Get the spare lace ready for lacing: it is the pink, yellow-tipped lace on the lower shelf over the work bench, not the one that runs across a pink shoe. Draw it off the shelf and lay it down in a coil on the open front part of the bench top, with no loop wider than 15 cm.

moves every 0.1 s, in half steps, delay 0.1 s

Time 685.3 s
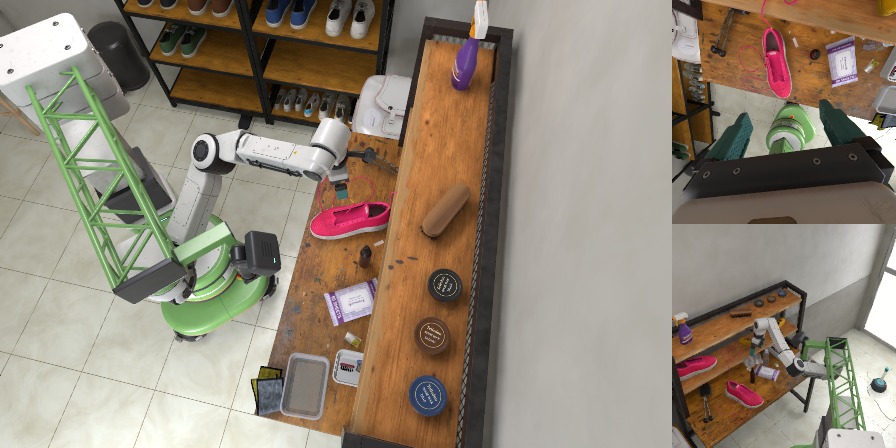C566 R494762398508599511517510402094e412740405

hold
R499502498499504498500
R496504498495512497500
R493510495491520495500
R492514494486528493500
R493520495484532493500
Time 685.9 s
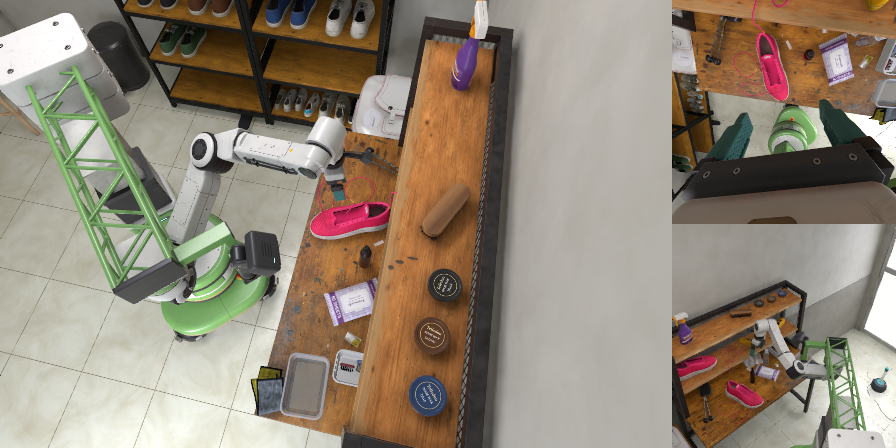C566 R493764398512599505507505400094e410742408

R496524501484532490500
R502528506484532487500
R506530513486534486500
R511536517487534485500
R517542520489532483500
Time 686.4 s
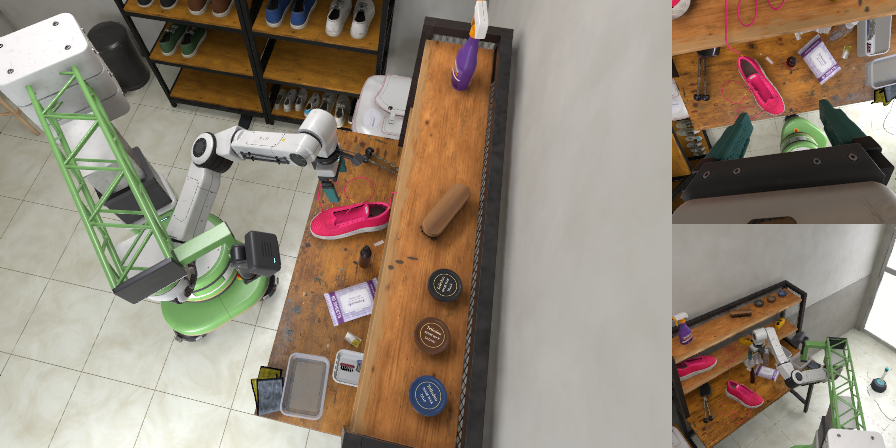C566 R494772400522596485473491404094e406757417

R526550522492530481500
R539560525494526477500
R546568527496524473500
R551574528496520470500
R558580527497514468500
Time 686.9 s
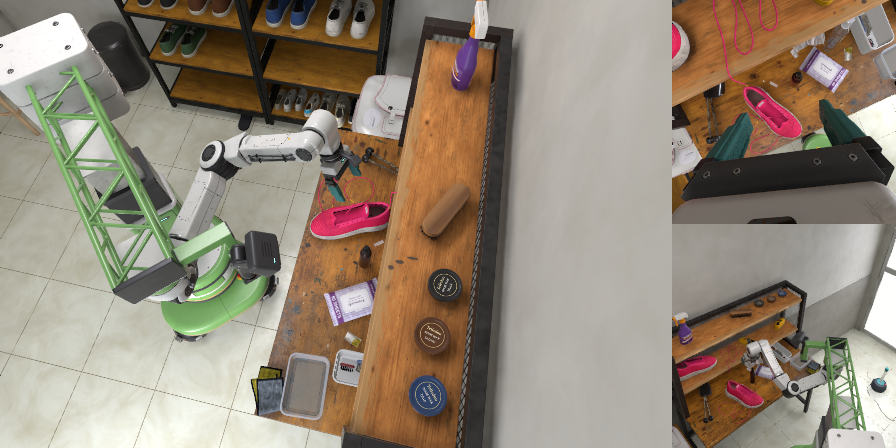C566 R503787406536590473451494413094e406772421

R563584526500506469500
R564586525503494469500
R563586523501486470500
R558584520501478473500
R549578519500472474467
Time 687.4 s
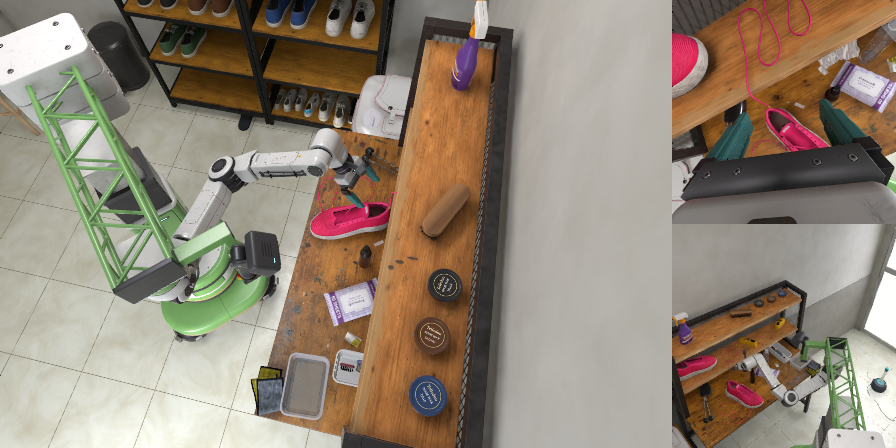C566 R520809412559577475452508413094e406795423

R537568516498466478500
R523558515494464487500
R513546513494462492500
R503540513494462492500
R495540509492462494500
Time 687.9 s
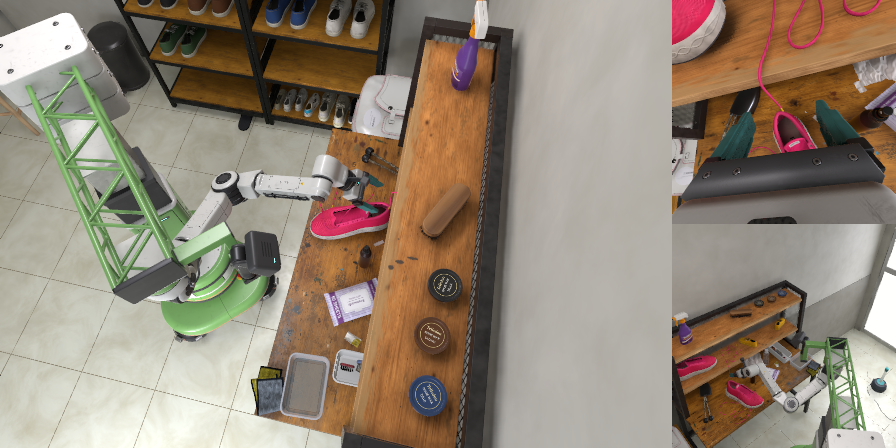C566 R527825416574567494483510402081e403813420

R488540510488464495500
R487534506489468496500
R487526503490476498500
R491514502494486499500
R495506504499494498500
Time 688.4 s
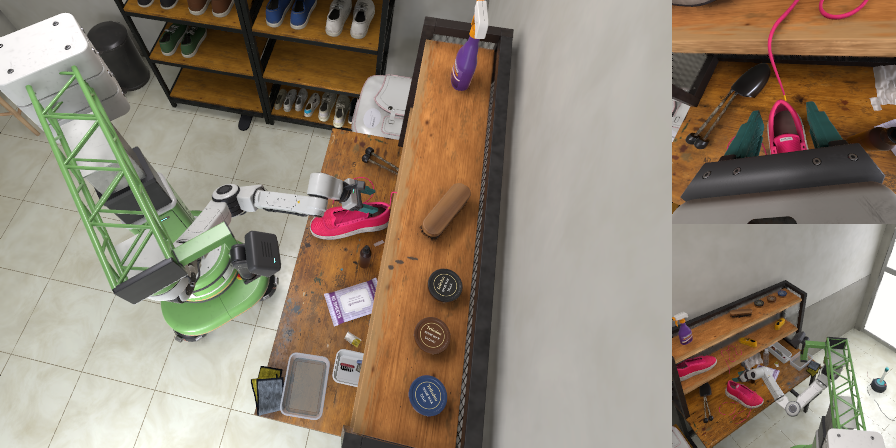C566 R524834418576565508510501401061e400827416

hold
R500500500
hold
hold
R514508501498500501472
R533518502
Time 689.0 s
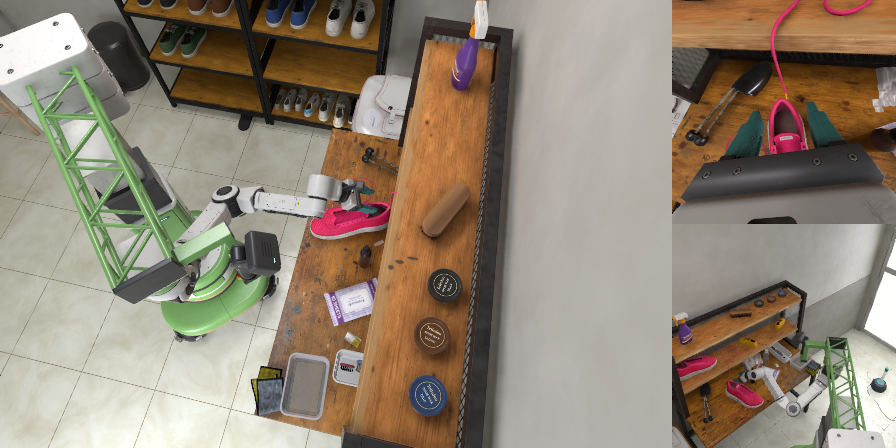C566 R524835418576564509512501401061e399828415

R551532502500498500500
R561538504
R561538504
R552530504
R538522502499498498500
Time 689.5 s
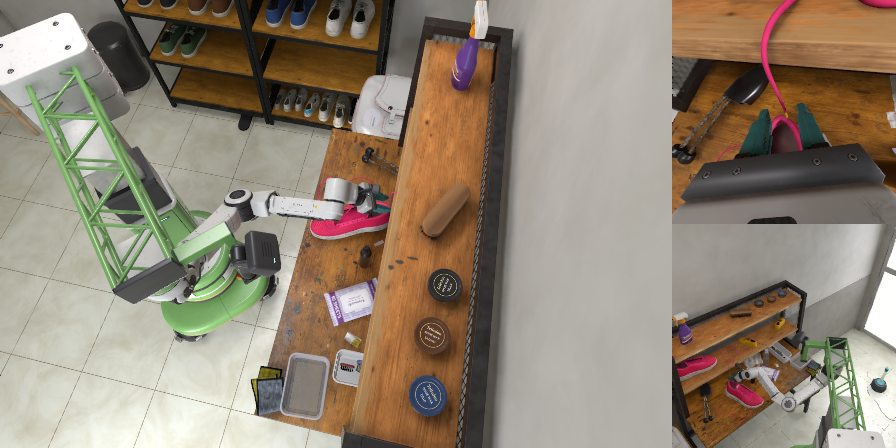C566 R538843419576565510512500401033e410828412

R525516502
R514508501
hold
hold
R500500500500500500467
hold
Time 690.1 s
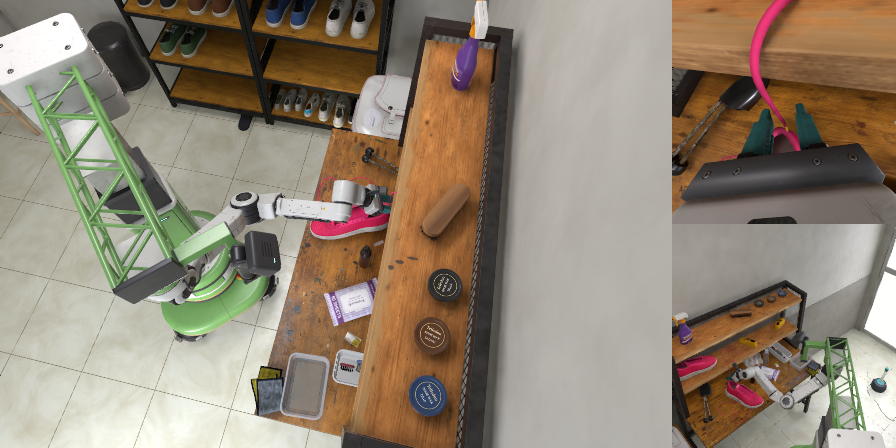C566 R543846420576564510513499401033e415828409

hold
R499498498
hold
hold
hold
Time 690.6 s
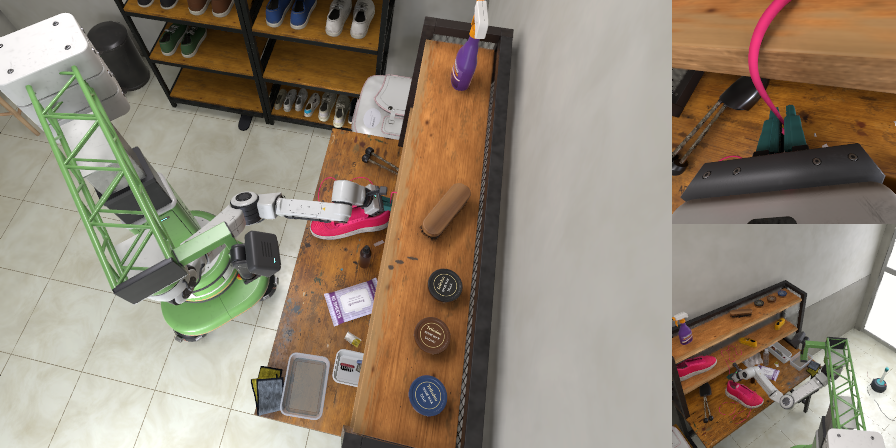C566 R543846420576564510513499401007e415828409

hold
hold
hold
R479488507500496503500
R458474512501492507500
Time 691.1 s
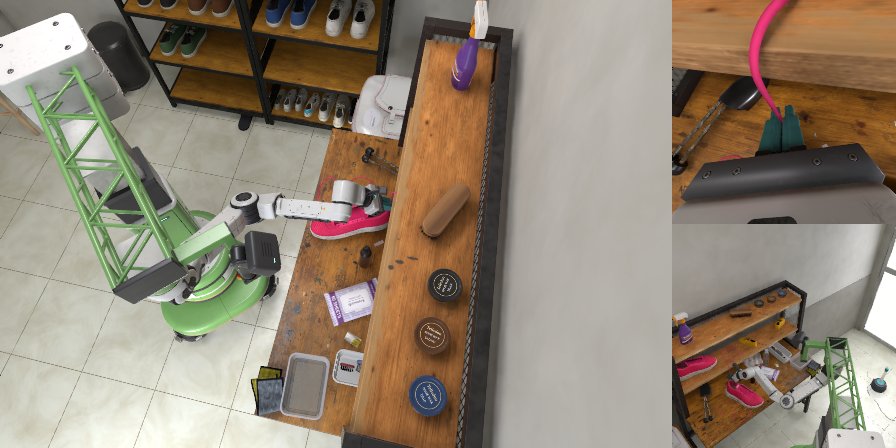C566 R542846420576565510513499401006e415828409

R433458519500488510500
R418448520502484512500
R415434516500482513500
R422424502500482513500e470456530
R442414486500484510500
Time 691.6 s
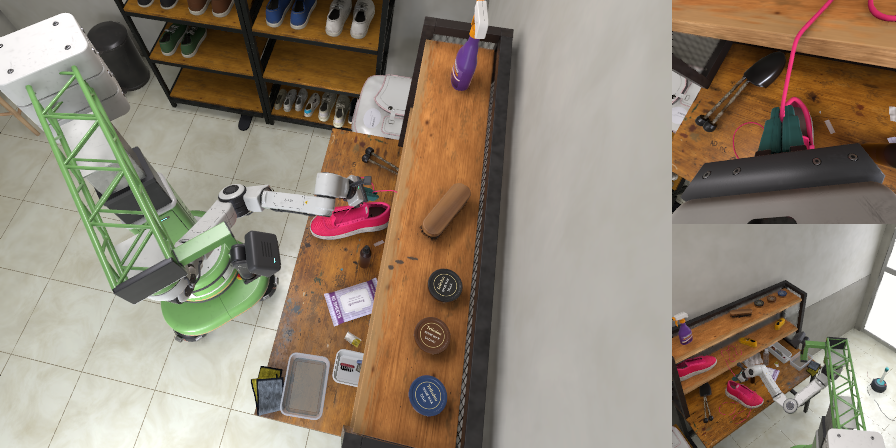C566 R524833424568571520527502404006e406825415

R459404472502486509500
R470400463499488506500
R471396464498492501500
R472396466497494500500
R472396466497496497500
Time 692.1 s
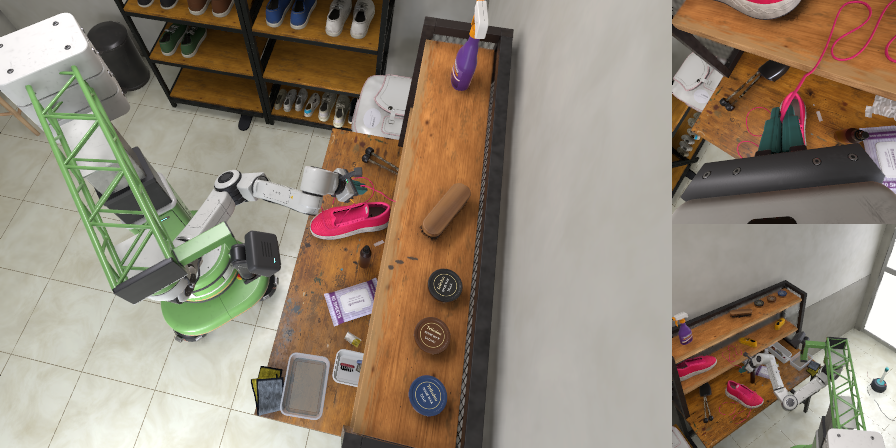C566 R513807416562573527537503407006e406811420

R474396465496498495500
R474396465496500495500
R475398463495502494500
R476398465494504492500
R476396465494506492500
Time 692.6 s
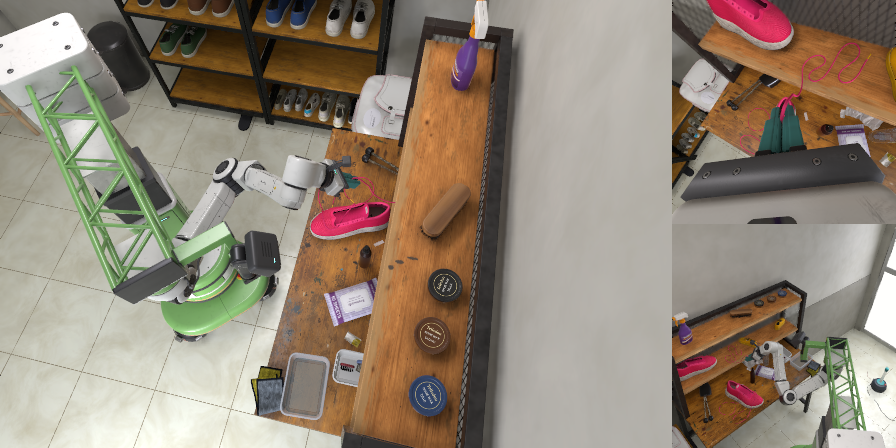C566 R506780407566571525537498407006e409796421

R477396462492508491500e479414507
R478398461492508491500e474414506
R477396462491510489500
R478398461490512490500
R477396462488512489500
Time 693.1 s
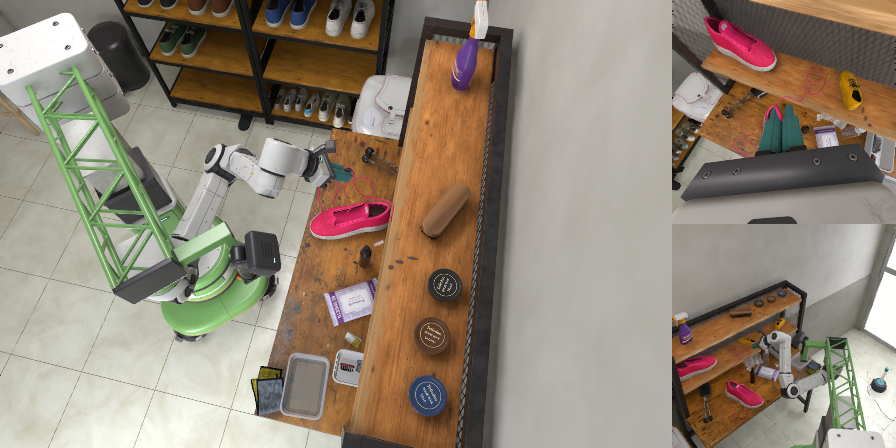C566 R500753397573567514529488405006e407777422

R478396461488514489500
R480394460487516487500
R479394462485518489500
R479394462484522490500
R479394462483522488500
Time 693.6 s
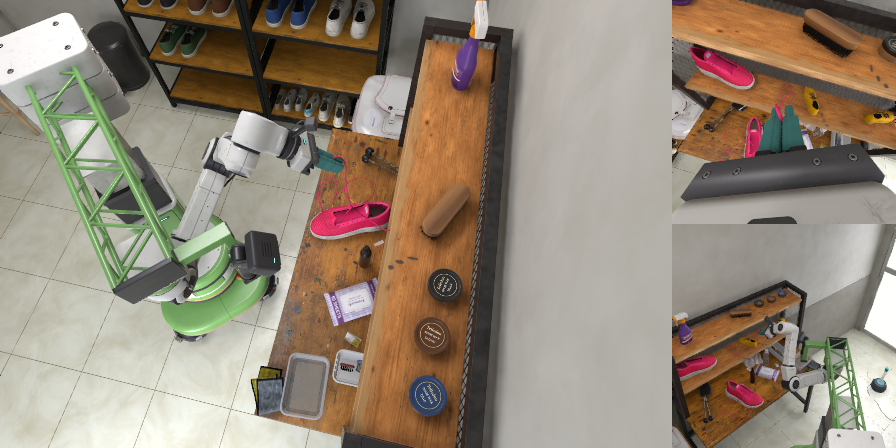C566 R494725387580560496514475404006e409763418

R479394462483522488500
R477394462483524488500
R473394460483526488500
R464398457483524488500
R460404455484522490500
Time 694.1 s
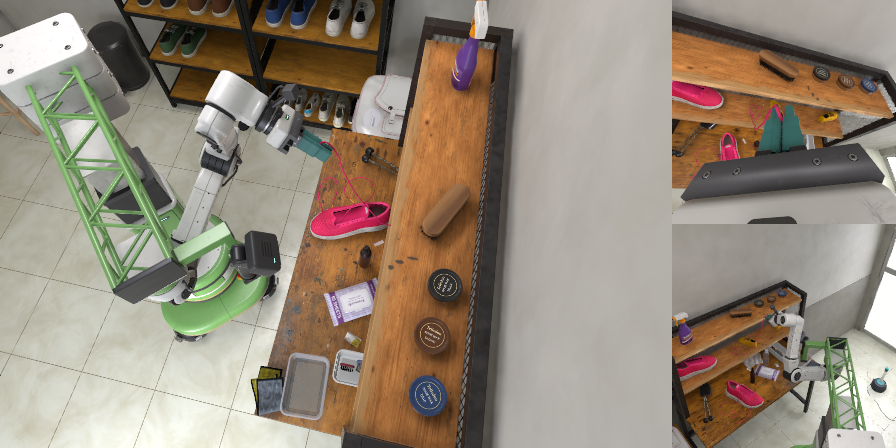C566 R488696376581549469490459409006e413749411

R465422461488518495500
R474446472492512496500
R486472486495506497500
hold
hold
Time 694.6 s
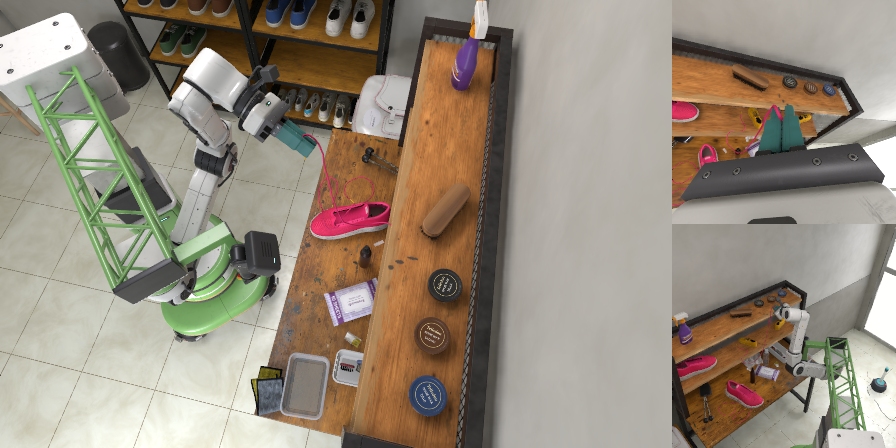C566 R481681369579542455477452415006e413740405

hold
hold
hold
hold
R500498500
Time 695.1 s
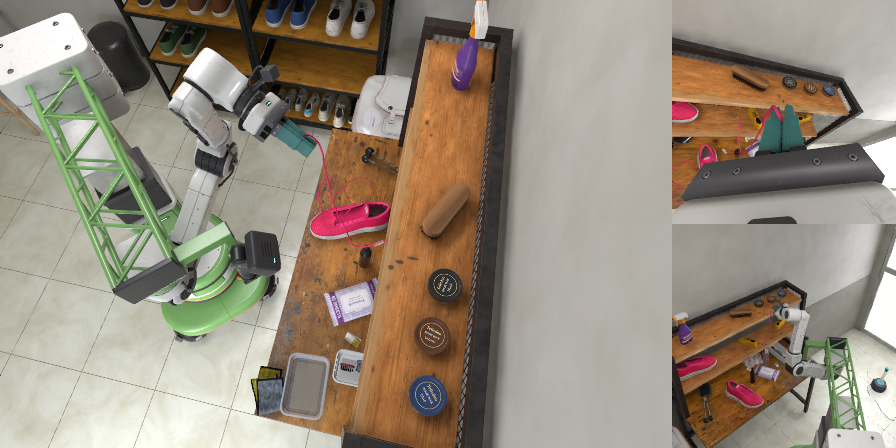C566 R481682369579542455477452415006e413740405

R500494500
R500486500e507488496
R499476498e507478499
R499468498e504468502
R500460500e500460500
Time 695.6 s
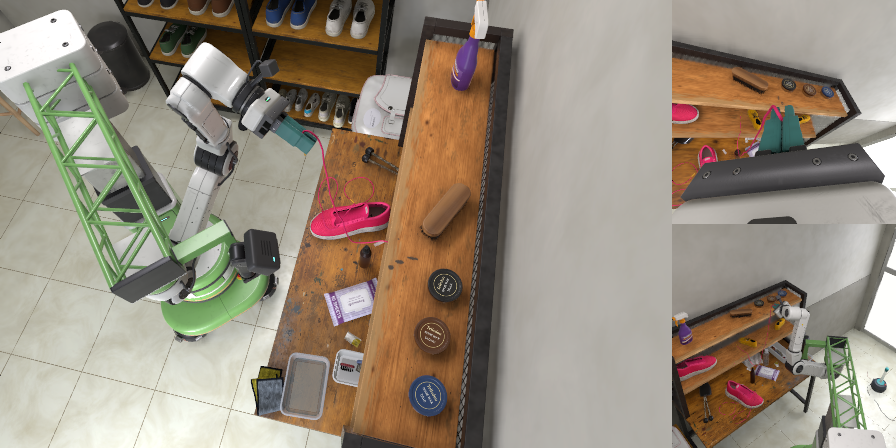C566 R481678369579542455477452415006e414737405

R500452500e499452496
R499448498e499446493
R499452498e499452496
R500458500e500458500
R501460502e500460500
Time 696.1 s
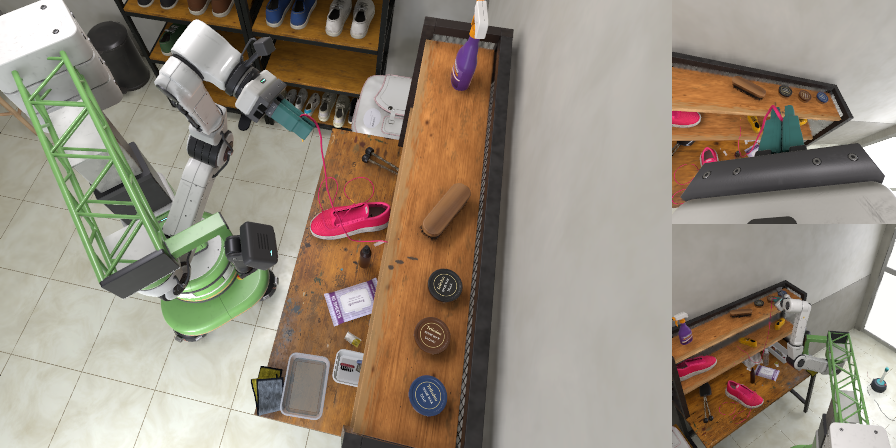C566 R481664369579542455477452415006e414723404

R500460500e500460500
R500460500e500460500
R500460500e500460500
R498460501e500460500
R500462500e501462502
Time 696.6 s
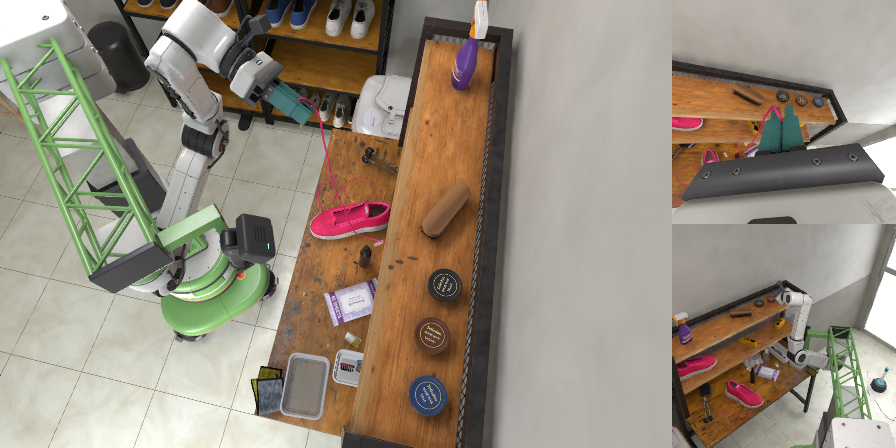C566 R481655369579542455477452415006e414714404

R500462500e501462502
R500462500e501462502
R497458500e500458500
R499458498e500458500
R500460500e500460500
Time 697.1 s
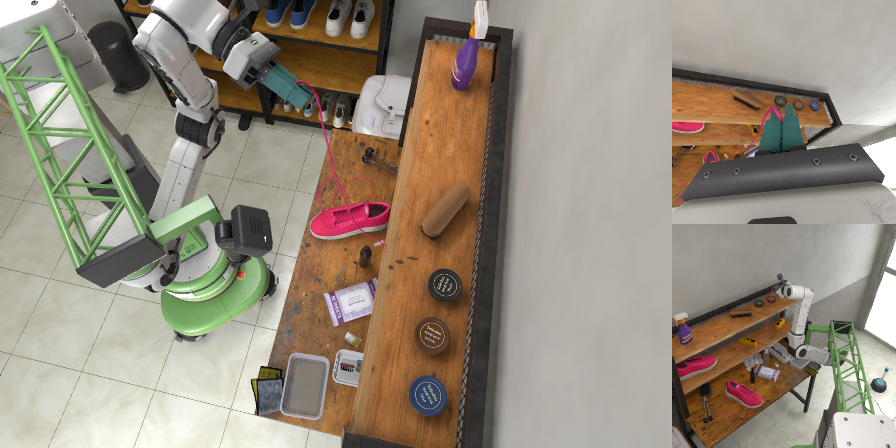C566 R481644369579542455477452415006e414704404

R500460500e500458500
R500460500e500460500
R500458500e500458500
R500460500e500460500
R500460500e500460500
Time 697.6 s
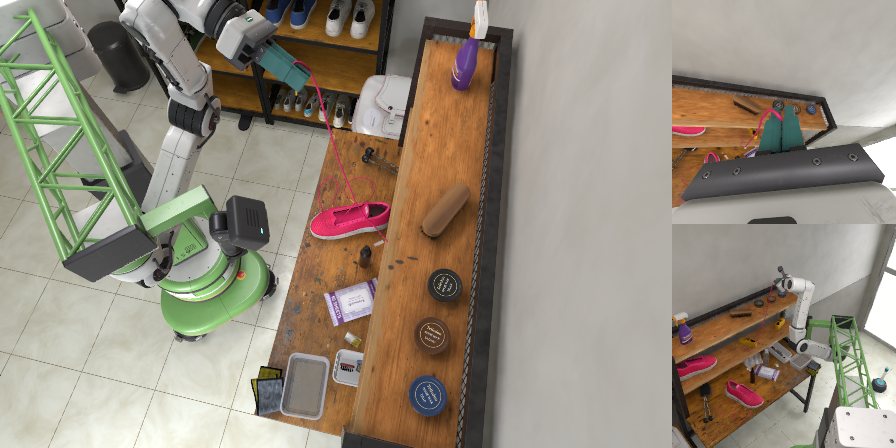C566 R481633369579542455477452415006e414693404

R500462500e501462502
R498458501e500458500
R498458501e500458500
R499458498e500458500
R500462500e501462502
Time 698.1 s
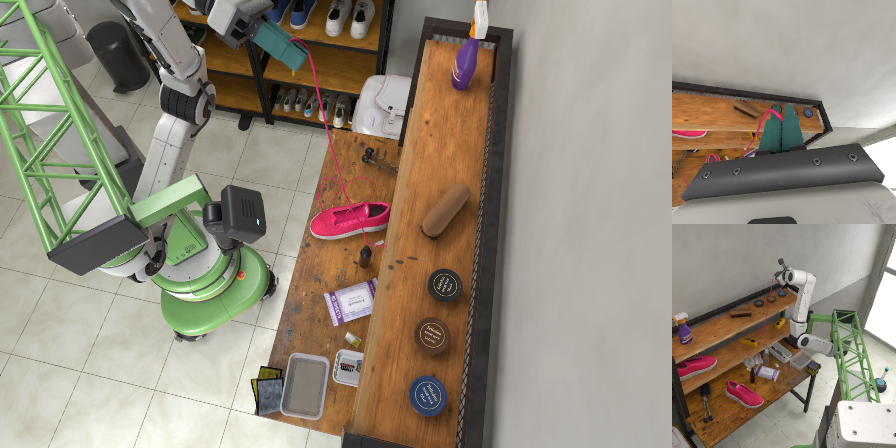C566 R481622369579542455477452415006e414682404

R500468500e501468504
R500476500e501476507
R500484500e501484504
hold
hold
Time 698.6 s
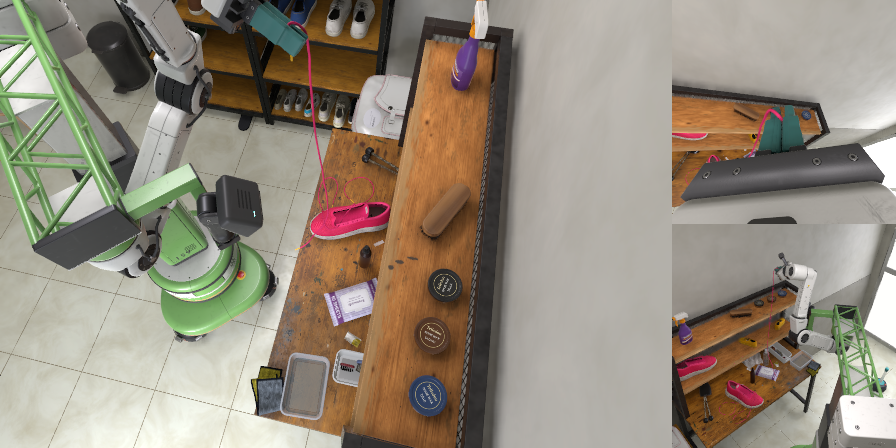C566 R481616369579542455477452415006e414674405

hold
R499498498
hold
hold
hold
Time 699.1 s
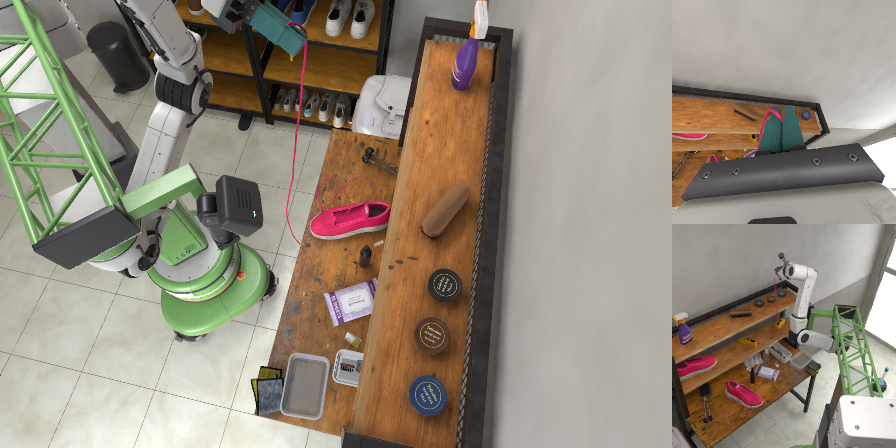C566 R481616369579542455477452415006e414674405

hold
hold
hold
hold
hold
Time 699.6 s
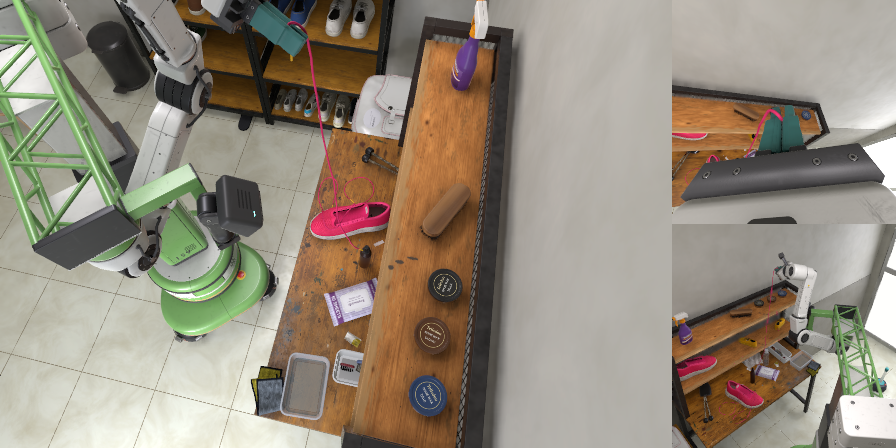C566 R481616369579542455477452415006e414674405

hold
hold
hold
hold
hold
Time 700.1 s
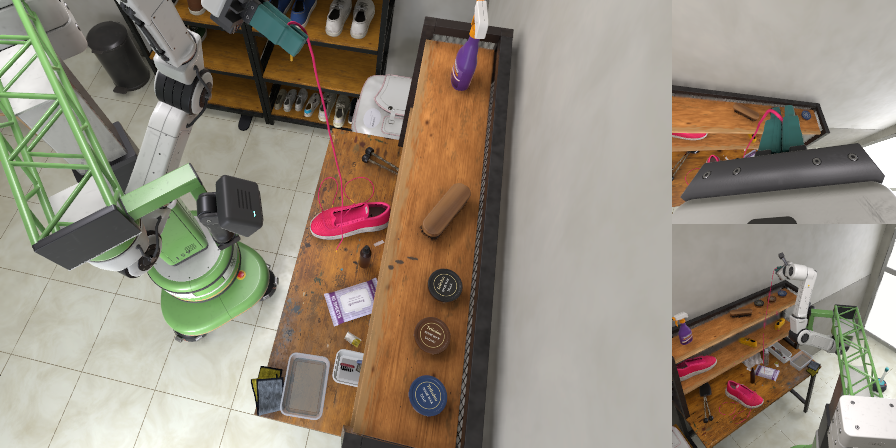C566 R481616369579542455477452415006e414674405

hold
hold
hold
hold
hold
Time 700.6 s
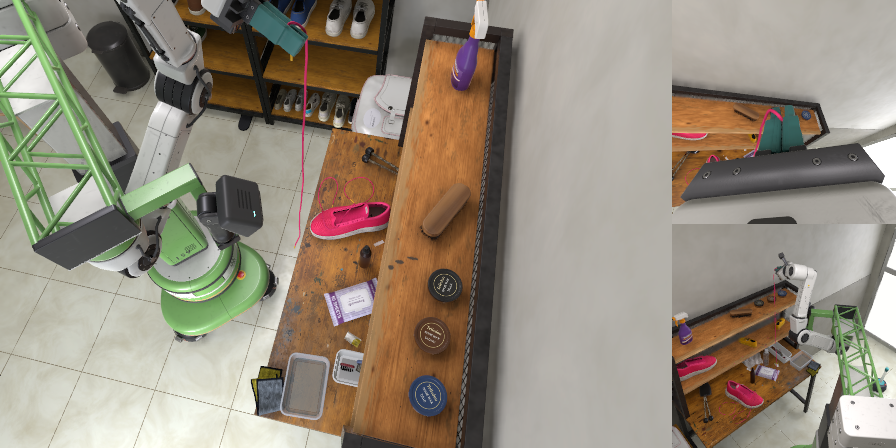C566 R481616369579542455477452415006e414674405

hold
hold
hold
hold
hold
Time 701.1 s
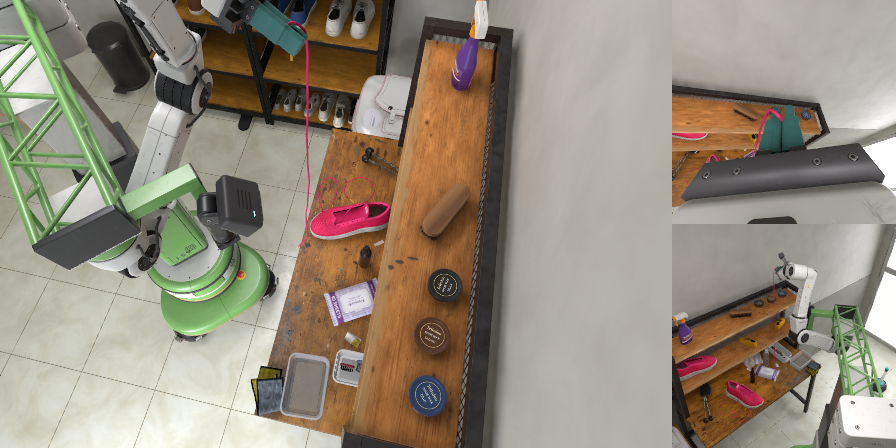C566 R481616369579542455477452415006e414674405

hold
hold
hold
hold
hold
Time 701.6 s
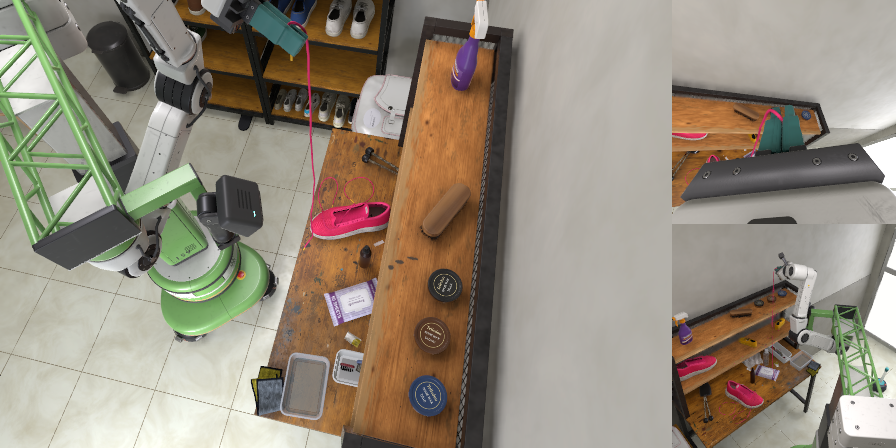C566 R481616369579542455477452415006e414674405

hold
hold
hold
hold
hold
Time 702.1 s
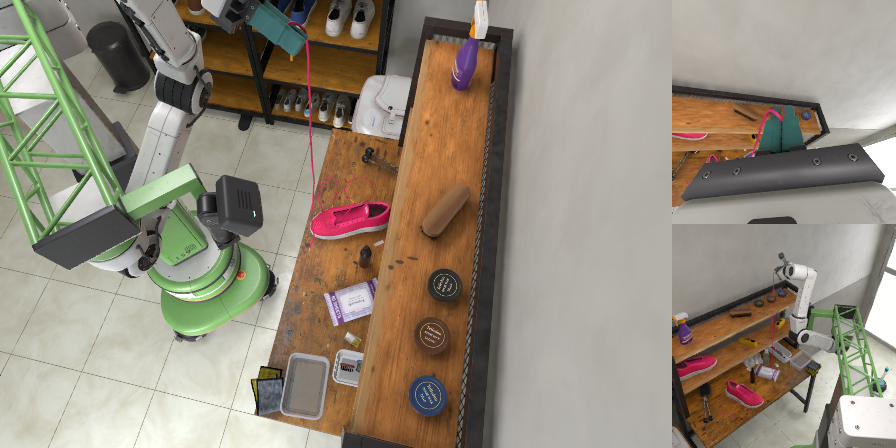C566 R481616369579542455477452415006e414674405

hold
hold
hold
hold
hold
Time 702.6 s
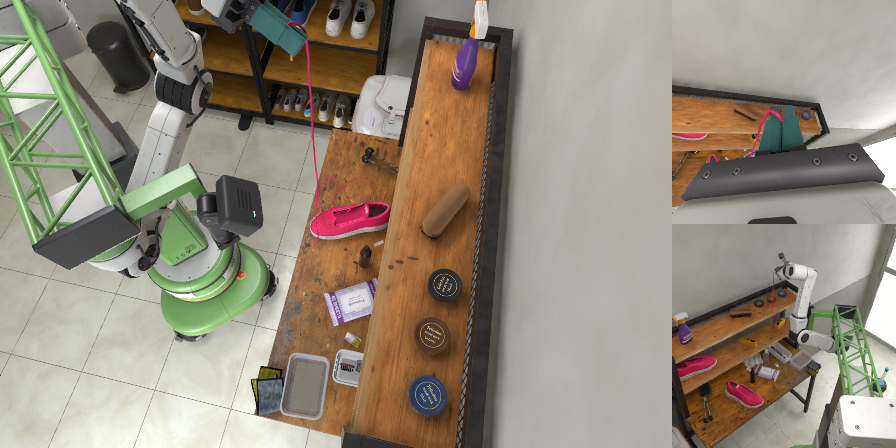C566 R481616369579542455477452415006e414674405

hold
hold
hold
hold
hold
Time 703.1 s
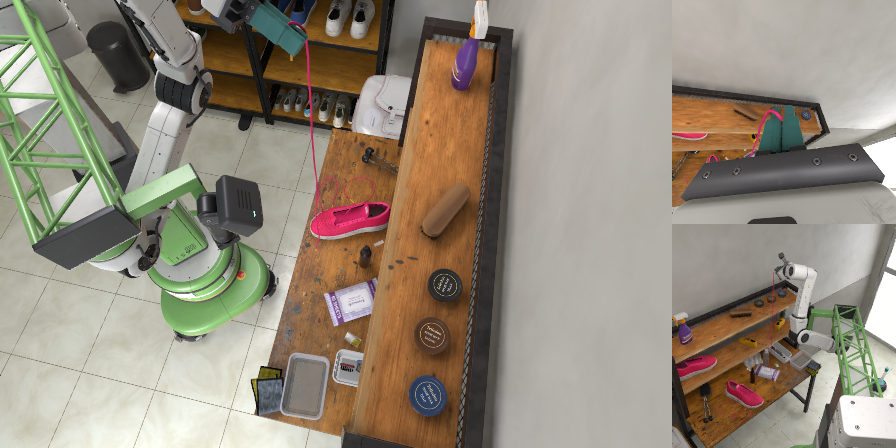C566 R481616369579542455477452415006e414674405

hold
hold
hold
hold
hold
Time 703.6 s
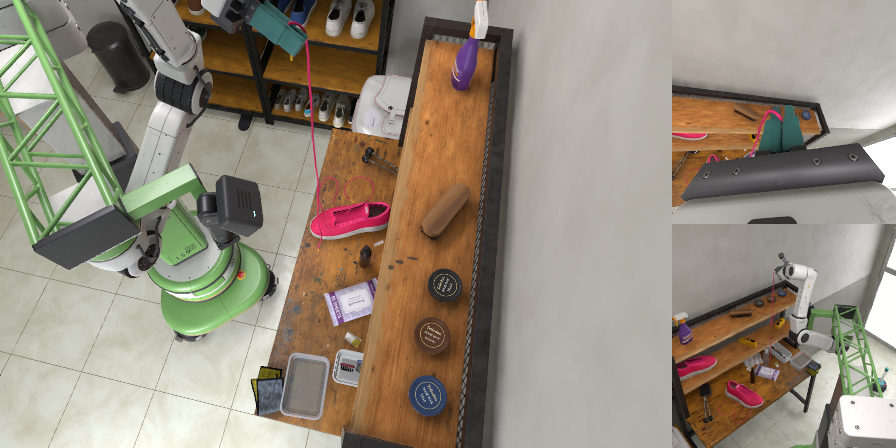C566 R481616369579542455477452415006e414674405

hold
hold
hold
hold
hold
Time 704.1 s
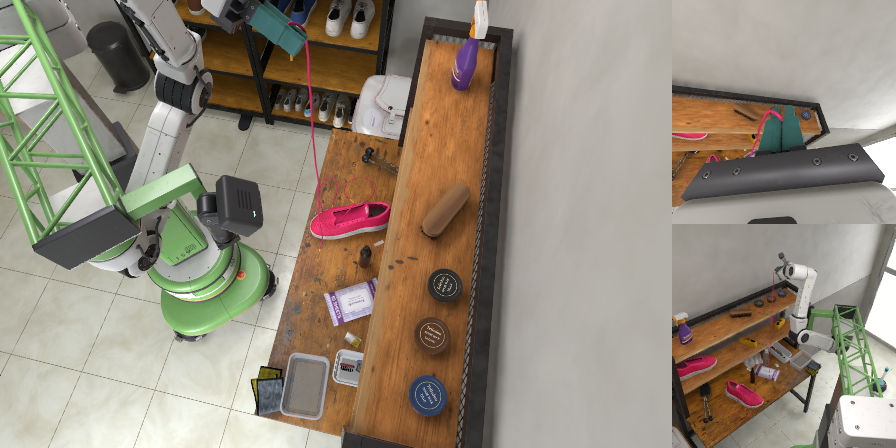C566 R481616369579542455477452415006e414674405

hold
hold
hold
hold
hold
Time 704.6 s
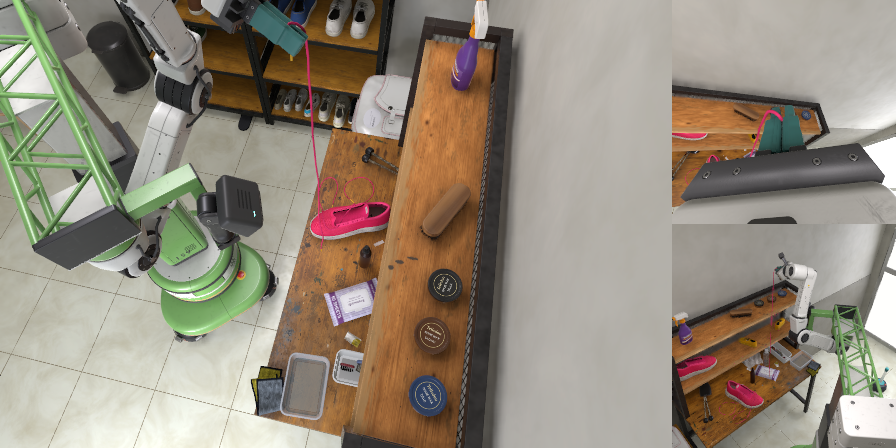C566 R481616369579542455477452415006e414674405

hold
hold
hold
hold
hold
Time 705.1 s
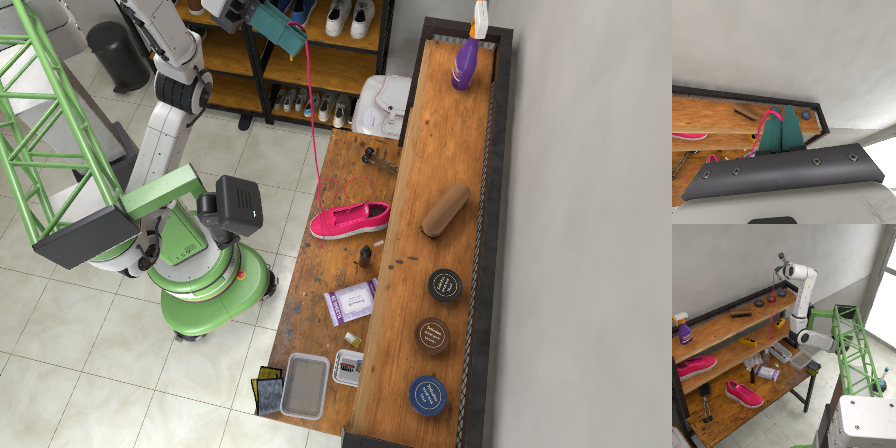C566 R481616369579542455477452415006e414674405

hold
hold
hold
hold
hold
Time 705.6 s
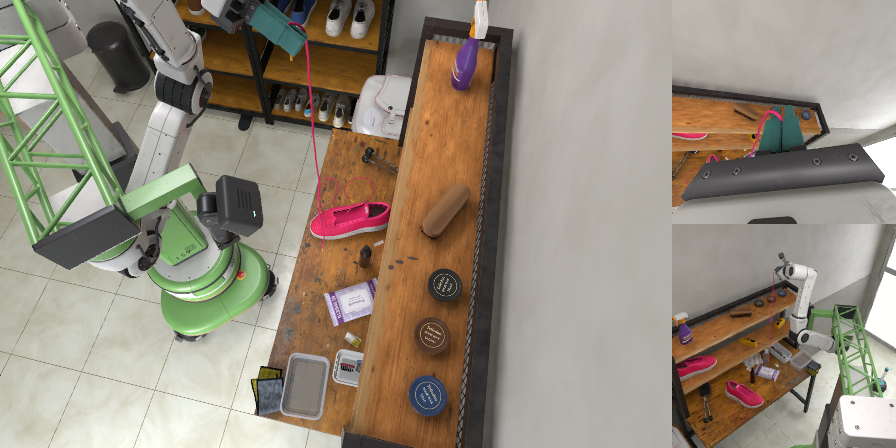C566 R481616369579542455477452415006e414674405

hold
hold
hold
hold
hold
